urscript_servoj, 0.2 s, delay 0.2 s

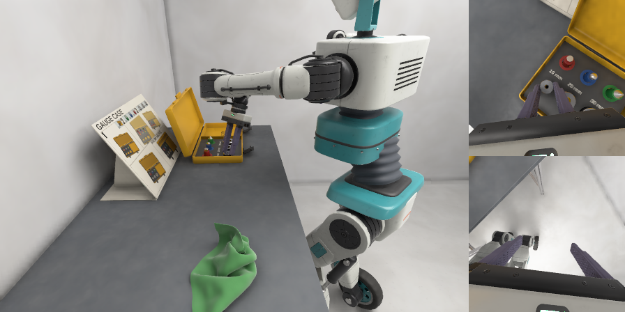R joints 104 74 -89 130 -77 99 -124, 330 -300 199, 0 0 -100, 0 -100 0, 128. L joints 84 24 -101 87 76 -97 157, 482 194 37, -2 37 -93, 100 5 0, 35. Torso joints 337. Base. Camera -311 823 497, 69 -58 -43, -65 -76 -3
servoj([1.8210, 1.2993, -1.5530, 2.2617, -1.3517, 1.7260, -2.1614]) # right
rq_move(0) # right
servoj([1.4659, 0.4220, -1.7546, 1.5154, 1.3339, -1.6914, 2.7414]) # left
rq_move(185) # left
set_torso([0.337])
set_base([0.000, 0.000, 0.0000])

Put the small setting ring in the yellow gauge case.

servoj([1.4651, 0.4230, -1.7545, 1.5163, 1.3330, -1.6909, 2.7412]) # left
rq_move(161) # left
set_base([0.000, 0.000, 0.0003])
